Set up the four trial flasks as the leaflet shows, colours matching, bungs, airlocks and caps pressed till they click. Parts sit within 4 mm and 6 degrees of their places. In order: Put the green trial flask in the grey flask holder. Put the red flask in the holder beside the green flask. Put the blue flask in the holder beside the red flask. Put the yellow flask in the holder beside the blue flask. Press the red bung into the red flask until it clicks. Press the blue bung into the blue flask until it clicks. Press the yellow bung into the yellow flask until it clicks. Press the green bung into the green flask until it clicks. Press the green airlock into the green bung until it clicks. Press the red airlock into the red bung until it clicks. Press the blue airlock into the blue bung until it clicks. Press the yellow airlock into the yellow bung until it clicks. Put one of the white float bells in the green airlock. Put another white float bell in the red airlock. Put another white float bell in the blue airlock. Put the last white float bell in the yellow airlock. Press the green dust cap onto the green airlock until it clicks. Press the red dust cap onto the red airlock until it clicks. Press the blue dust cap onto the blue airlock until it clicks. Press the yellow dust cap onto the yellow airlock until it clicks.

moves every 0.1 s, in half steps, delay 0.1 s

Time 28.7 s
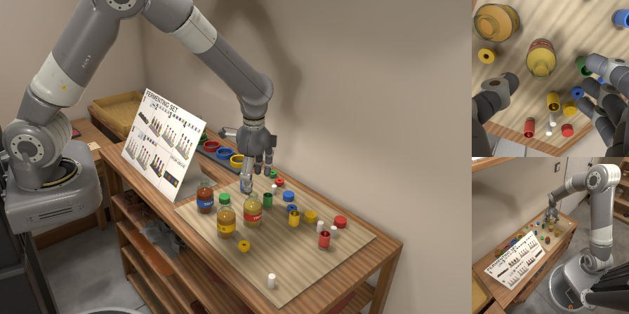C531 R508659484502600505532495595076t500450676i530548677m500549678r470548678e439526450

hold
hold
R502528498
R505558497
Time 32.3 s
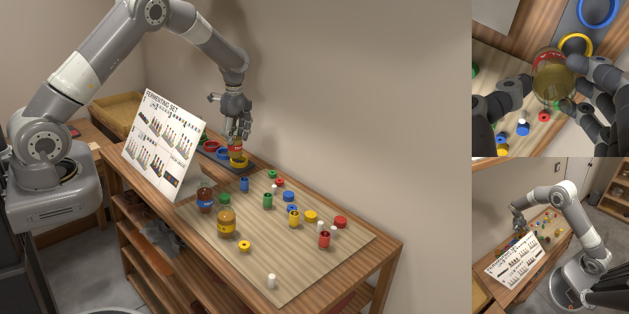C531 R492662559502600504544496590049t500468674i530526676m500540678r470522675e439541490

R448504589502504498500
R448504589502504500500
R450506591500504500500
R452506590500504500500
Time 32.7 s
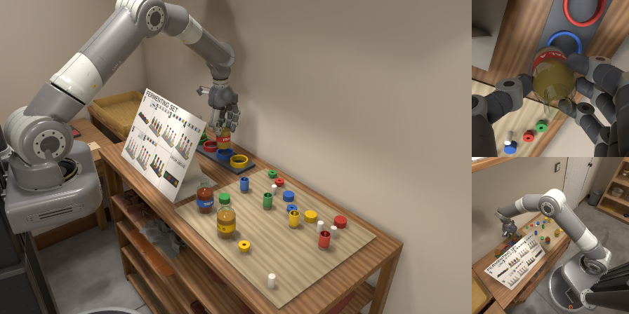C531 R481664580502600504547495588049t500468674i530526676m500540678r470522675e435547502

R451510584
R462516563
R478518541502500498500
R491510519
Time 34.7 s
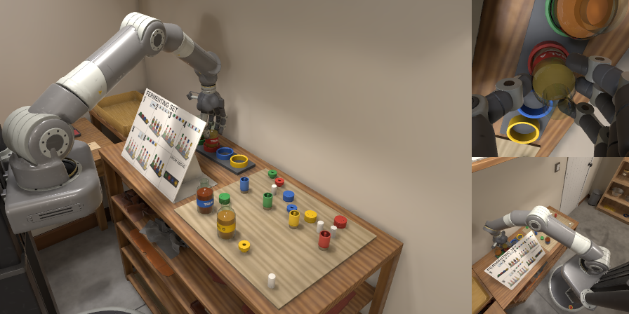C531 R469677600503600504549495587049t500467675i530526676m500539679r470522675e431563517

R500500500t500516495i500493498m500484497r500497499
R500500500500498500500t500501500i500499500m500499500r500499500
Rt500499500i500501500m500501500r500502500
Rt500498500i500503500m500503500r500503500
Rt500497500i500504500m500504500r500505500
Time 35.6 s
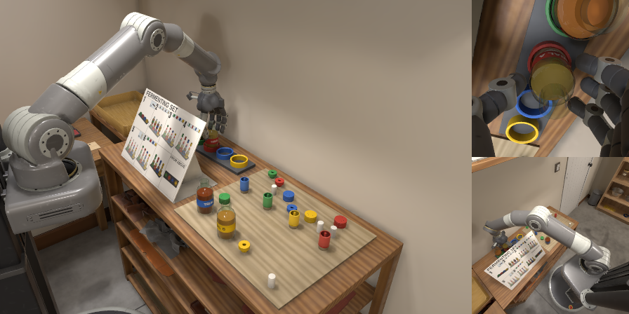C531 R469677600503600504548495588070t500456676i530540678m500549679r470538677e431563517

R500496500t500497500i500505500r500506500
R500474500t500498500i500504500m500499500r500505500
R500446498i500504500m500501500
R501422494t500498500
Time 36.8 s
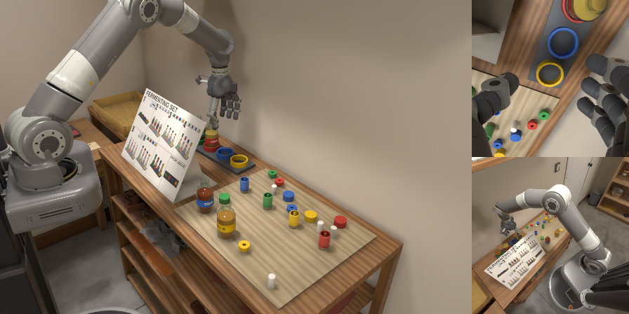C531 R483652573503600505548494588075t500450676i530548678m500548678r470548677e433541497

R538480407
R531480404
R523482400
R511484401
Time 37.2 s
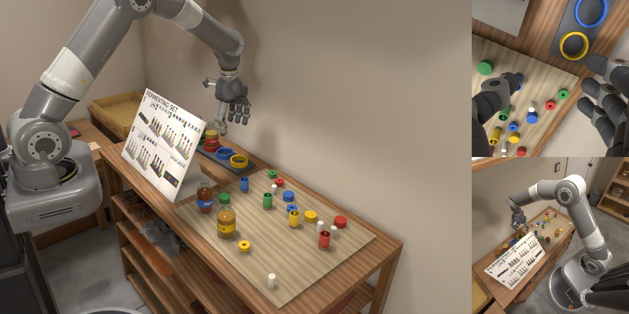C531 R491647552503600505548495588075t500450676i530548678m500548678r470548677e433532484

R497486400
R483488400
R471492400
R460496407
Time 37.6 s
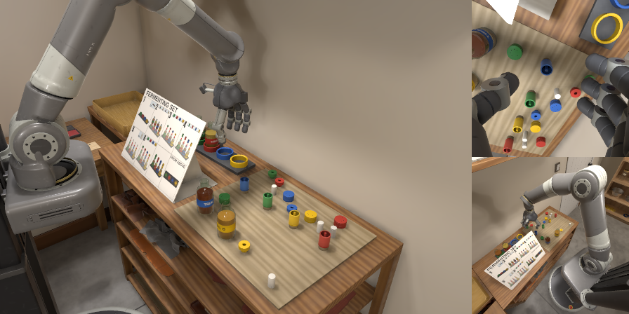C531 R489644529503600505548494588075t500450676i530548678m500548678r470548677e428523471

R449502411
R444510415
R446522419500498502500
R452544430
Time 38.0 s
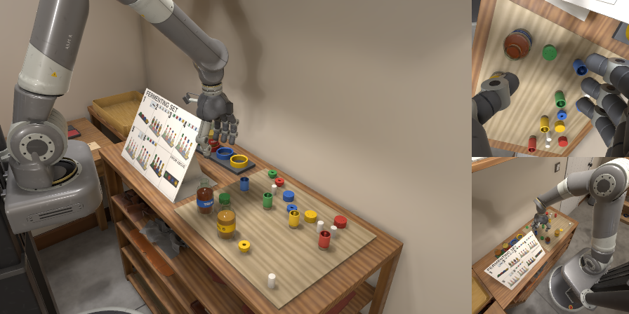C531 R478646510503600505548494588075t500450676i530548678m500548678r470548677e416515460

R462560442498500502500
R477560464
R490550486
R496528497
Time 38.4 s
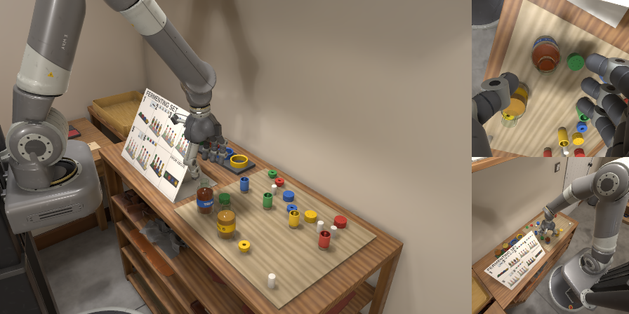C531 R471658499502600505547495588075t500450676i530548678m500548678r470548677e415514458

R498508500
hold
hold
R502528500
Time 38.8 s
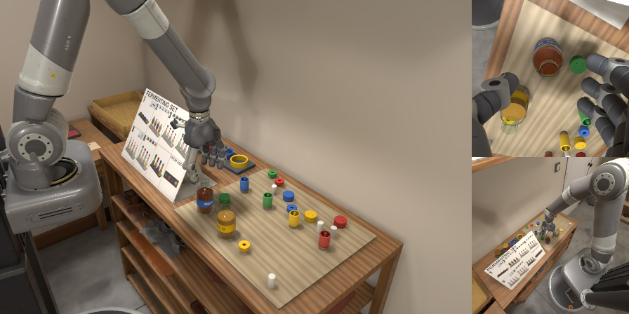C531 R470660499502600504547495588076t500450676i530548678m500548678r470548677e418515459

R502558498
R502568498
R502562498t500504500i500496500m500496500r500496500
R498550500t500512500i500488500m500488500r500488500
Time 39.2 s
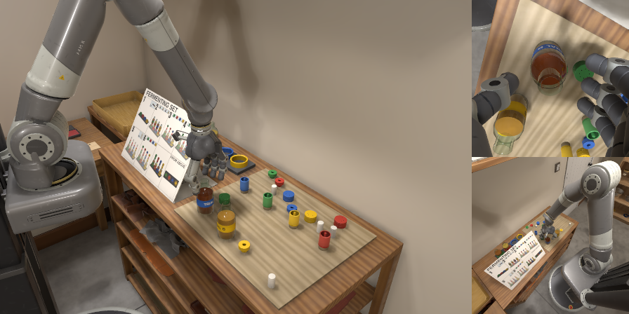C531 R471672499502600504547496588075t500450676i530548678m500548678r470548677e426520462

R498538500t500512500m500488500
R500524500t500512500i500488500m500488500r500488500
R500512500t500512500i500488500m500488500r500489500
Rt500499500i500489500m500497500r500489500
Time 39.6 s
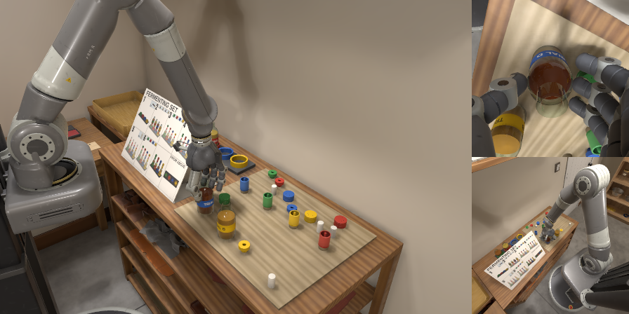C531 R471680499502600504547496588052t500461676i530535678m500536678r470535678e432524466

R500502500t500511497i500497499m500494498r500497499
Rt500524492i500494497m500486496r500494498
Rt500535487i500489496m500480495r500490496
Rm500478495
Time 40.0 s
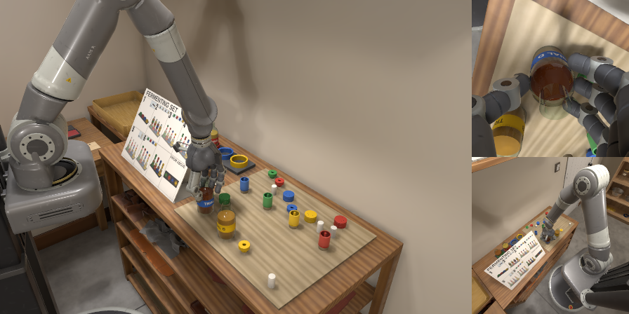C531 R471680498502600504547495588050t500466675i530527676m500539678r470527676e432524466

Rt500531488i500486496m500469492r500490497
R500496502t500530489m500468492
R500474502r500492498
R502446502
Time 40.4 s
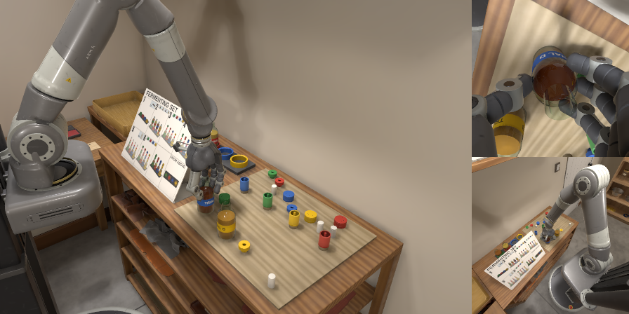C531 R471679499502600504547495588049t500468674i530526676m500540678r470522675e432524466

R507422509
R513406520
R527410538
R536424554
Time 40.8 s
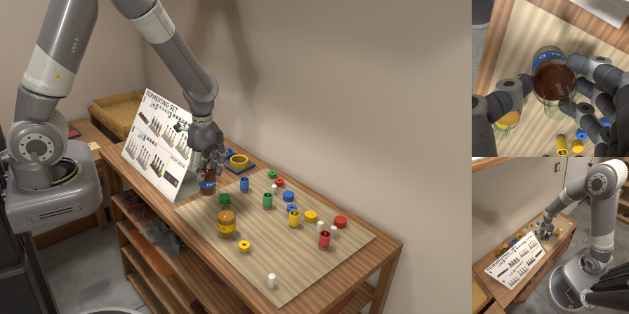C531 R473662502503600504547495588049t500468674i530526676m500540679r470522675e422517461

R548446572500502500500
R554466581
R556484587
R553496589500502500500
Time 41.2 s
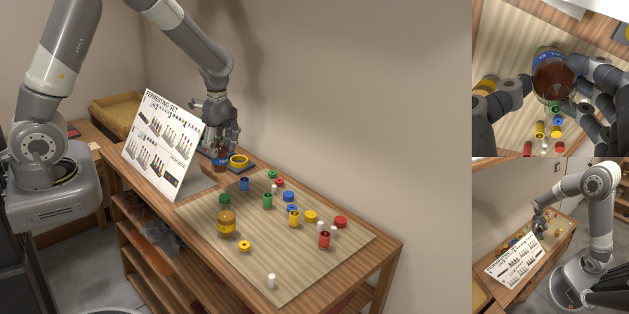C531 R484651518502600504548495587049t500468674i530526676m500540678r470522675e423519465

R547504592
R538508597
R523512599502502498500
R511514599
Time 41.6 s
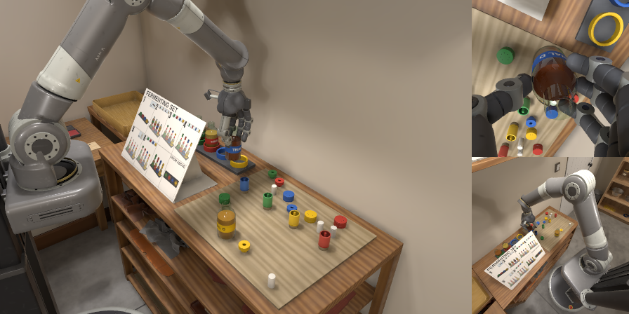C531 R493653540502600503549496587049t500468674i530526676m500540678r470522675e433528476

R499518601502502498500
R487524599
R475528597
R468528594502502498500
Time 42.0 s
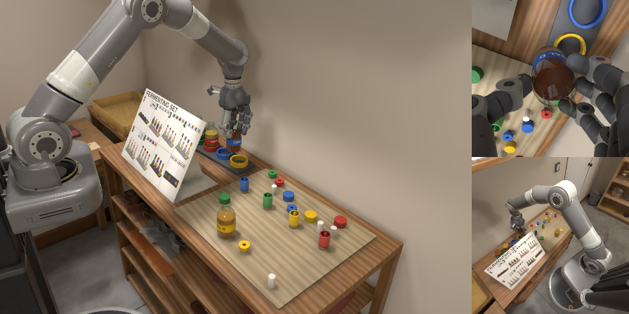C531 R492658562502600503550496586049t500468674i530526676m500540679r470522675e437539490

R466528590
R469530584
R478532563
R486530540
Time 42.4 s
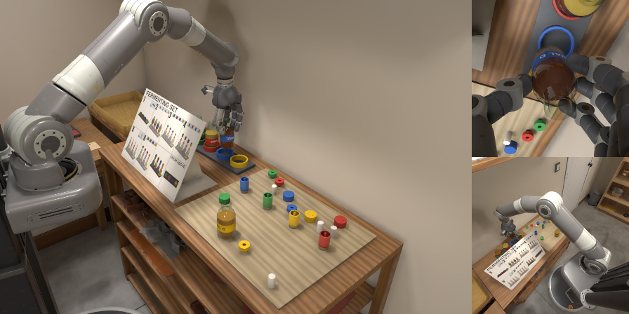C531 R485665582502600504551496586049t500468674i530526676m500540679r470522675e436550503

R493516517
hold
hold
hold
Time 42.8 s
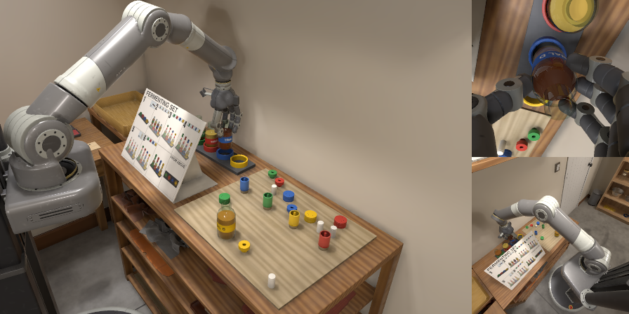C531 R484668585503600504551495586049t500468674i530526676m500540679r470522675e436554507

hold
R498506498
R498514498t500530489m500468491
R498520498
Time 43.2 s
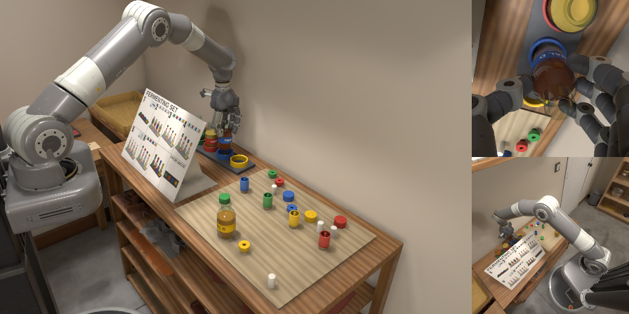C531 R484670585503600504551495586049t500468674i530526676m500540678r470522675e436554507

R500520498
R500518498
R500518500
R500518500
